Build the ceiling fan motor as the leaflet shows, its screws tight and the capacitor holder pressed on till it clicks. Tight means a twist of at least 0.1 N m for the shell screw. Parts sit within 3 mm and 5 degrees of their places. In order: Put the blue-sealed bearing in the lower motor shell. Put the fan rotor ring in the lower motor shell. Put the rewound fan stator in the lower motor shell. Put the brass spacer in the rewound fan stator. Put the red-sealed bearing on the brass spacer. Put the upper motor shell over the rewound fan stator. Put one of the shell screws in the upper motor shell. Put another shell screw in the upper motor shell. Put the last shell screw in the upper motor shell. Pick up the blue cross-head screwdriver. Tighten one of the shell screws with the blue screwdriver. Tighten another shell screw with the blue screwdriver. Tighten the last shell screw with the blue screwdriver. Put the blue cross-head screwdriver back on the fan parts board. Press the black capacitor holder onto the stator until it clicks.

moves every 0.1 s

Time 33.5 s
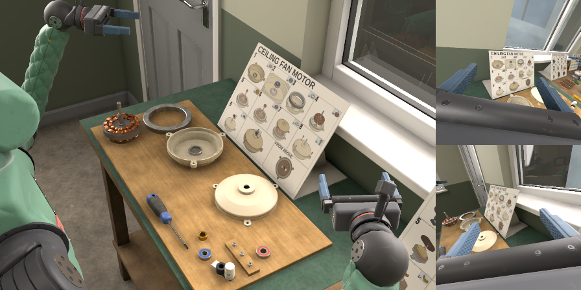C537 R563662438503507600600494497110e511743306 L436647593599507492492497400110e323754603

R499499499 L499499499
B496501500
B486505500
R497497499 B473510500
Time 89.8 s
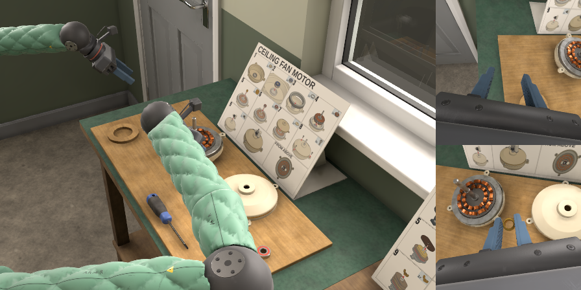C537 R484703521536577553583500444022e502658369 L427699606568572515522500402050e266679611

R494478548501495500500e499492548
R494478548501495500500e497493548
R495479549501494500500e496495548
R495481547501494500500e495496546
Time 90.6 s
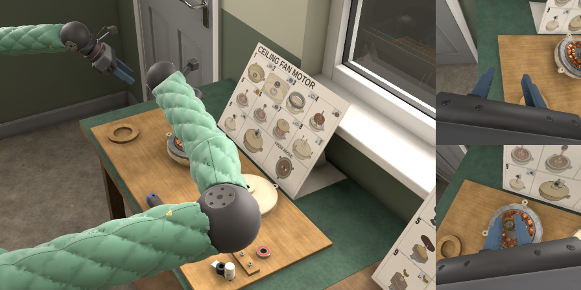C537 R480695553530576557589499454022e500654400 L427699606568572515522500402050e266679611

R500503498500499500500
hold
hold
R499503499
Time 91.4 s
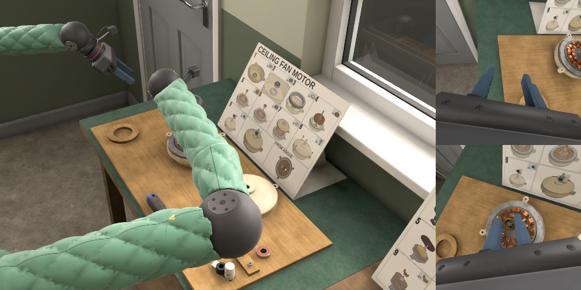C537 R480701553529577557589500455022e500657400 L427699606568572515522500402050e266679611

R499517499
R499519498e501511505
R500518498
R500519498
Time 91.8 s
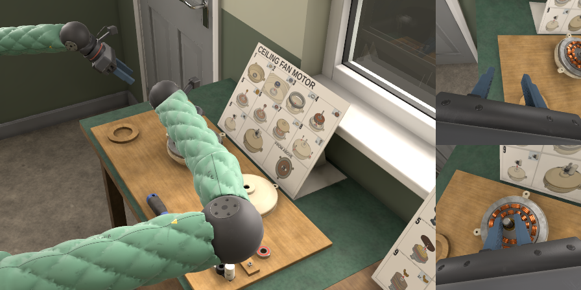C537 R480710553529577557589500455022e501661401 L427699606568572515522500402050e266679611

R499519499
R499515499
R499510499
R499508498
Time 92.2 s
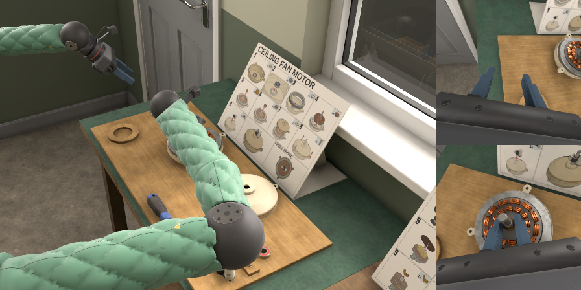C537 R480716553529577557589500455022e502665401 L427699606568572515522500402050e266679611

R499507498
hold
hold
R499500499499500500511
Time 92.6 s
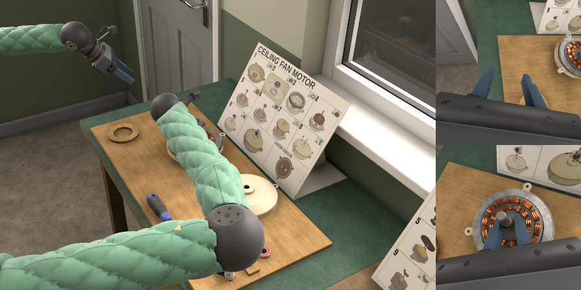C537 R480718553529577557589500455022e502666401 L427699606568572515522500402050e266679611

hold
hold
hold
R500498498
hold
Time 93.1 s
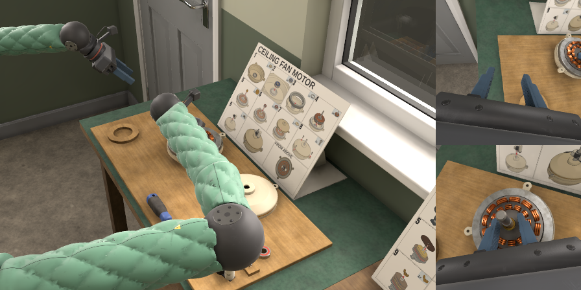C537 R480719553529577557589499455033e502666401 L427699606568572515522500402050e266679611

hold
hold
R500489499
R500479499e498490503
R499467499e497483502
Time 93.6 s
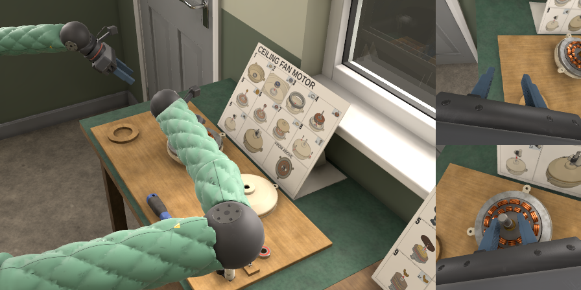C537 R480716553529577557589500455033e501664401 L427699606568572515522500402050e266679611

R499458498501501500500e496480502
R503453492501504500500
R508459483500506500517
R514476468500508500500
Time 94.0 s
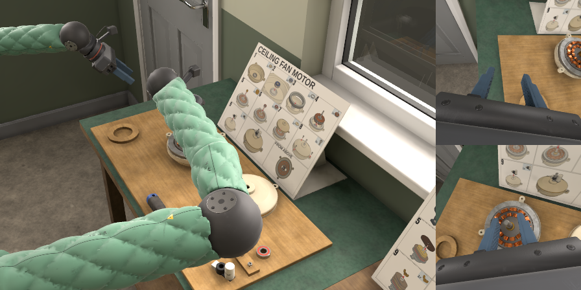C537 R482697550532577556587500450033e500654398 L427699606568572515522500402050e266679611

R520496456500508499500e504499466
R524507449500508499500
R523508448500508500500
R522509448500508500500e503510457
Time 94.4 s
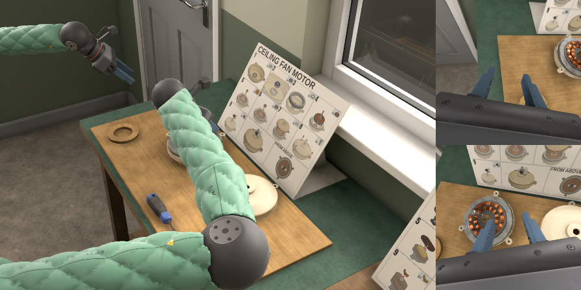C537 R491698530539576552580500441050e502655380 L427699606568572515522500402050e266679611

R522510448500507500500e501509456
R521510450500507500500e499509458
R522510449500508500500e498512457
R523510448500508500500e496512457
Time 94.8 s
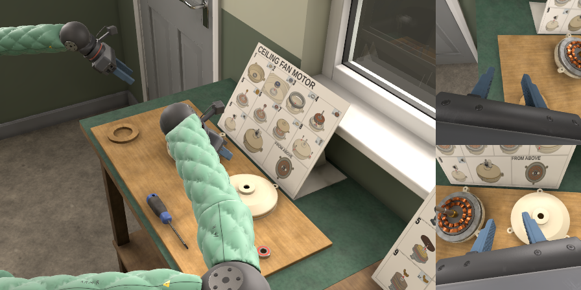C537 R499702511544576548574499433050e501658358 L427699606568572515522500402050e266679611

R523509450500507499500e495513457
R522509450500507499500e493512458
R522510449500508500500e491512457
R522509449500508500500e489511459
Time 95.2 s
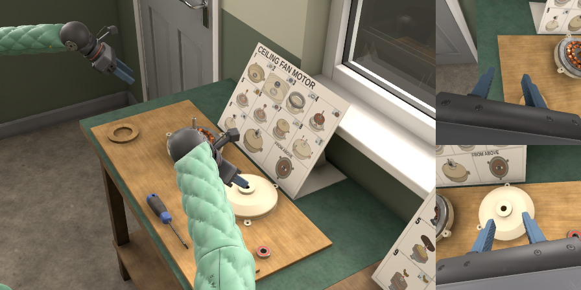C537 R510707487550575543565499424050e497663338 L427699606568572515522500402050e266679611

R522509449500508500500e488514459
R522509449500507500500e486513459
R522510450500507500500e485513461
R521513451500507499500e484513464
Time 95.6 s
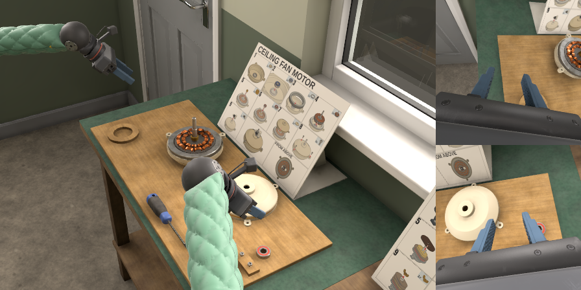C537 R520712465554575537557500418050e490668318 L427699606568572515522500402050e266679611

R518515458500506499500e486513471
R512518471500505500500e491511481
R505518487
R501512496
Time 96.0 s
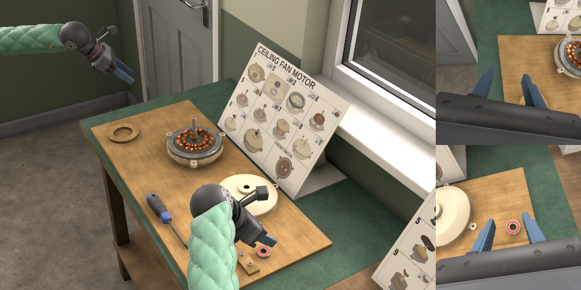C537 R525720453557575533551500414050e486673309 L427699606568572515522500402050e266679611

hold
hold
hold
R500504499
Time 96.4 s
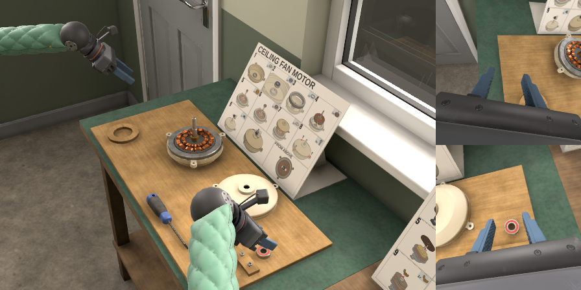C537 R525721453557575533551499414050e486673309 L427699606568572515522500402050e266679611

R500510499
R500516499
R500518499
R499517499
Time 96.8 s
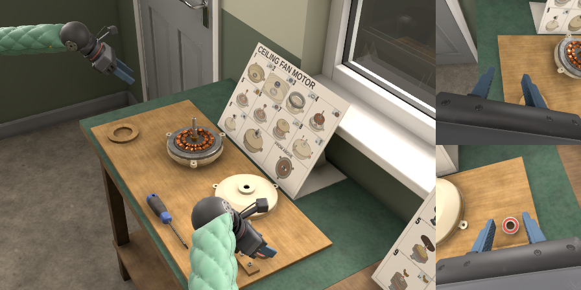C537 R526728453557575533551499414050e486676309 L427699606568572515522500402050e266679611

R499511498
R499506498
hold
hold
R500498500500500500460
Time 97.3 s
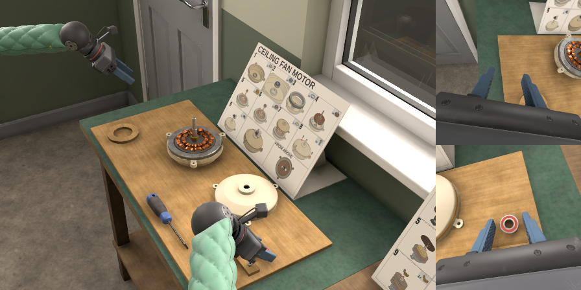C537 R525731453557575533551499414050e486677309 L427699606568572515522500402050e266679611

R500498499500500500460
R500499499500500500460
R499499499501500500466
hold
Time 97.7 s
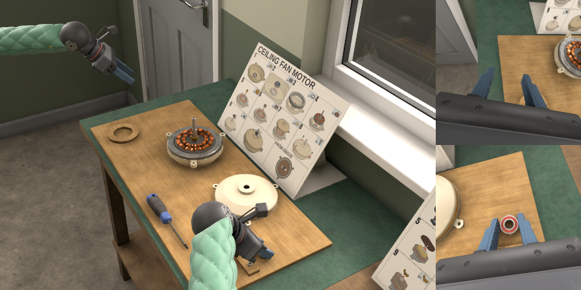C537 R525731453557575533551500414033e486677309 L427699606568572515522500402050e266679611

hold
hold
hold
R499491501500498500500e502495505
R497482505500497500500e503492506
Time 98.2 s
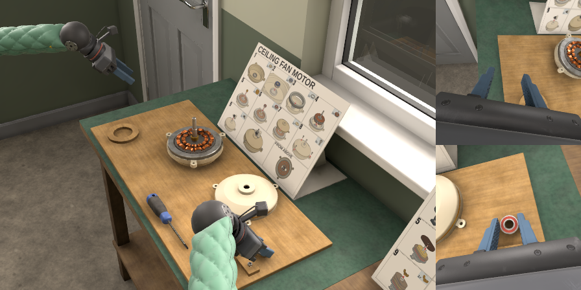C537 R525728454556575535553500415033e486677309 L428699606567572515522500402050e266679611

R492476517500495500500e508490516
R485477530500494500500e513488526
R481478541500493500500e517486536
R479480546500493500500
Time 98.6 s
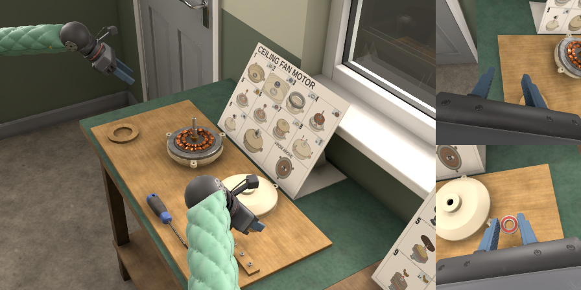C537 R519720468553575539560499420033e490671318 L427699606568572515522500402050e266680611

R479481546500493500500
R478482546501492500500e516489545
R478482546501492499500e515489544
R479482545501493499500e513489546
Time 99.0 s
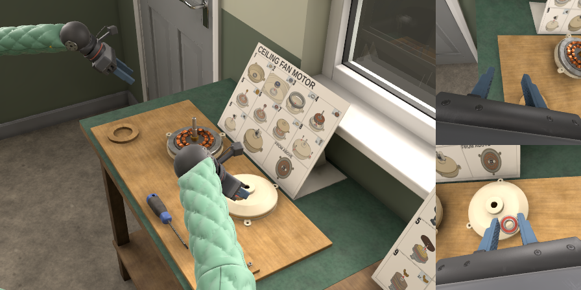C537 R510712488549575545568499427033e497666335 L427699606568572515522500402050e266679611

R478483546500493500500e512490547
R478483546500492500500e509489548
R478482546500492500500
R478481546501493500500
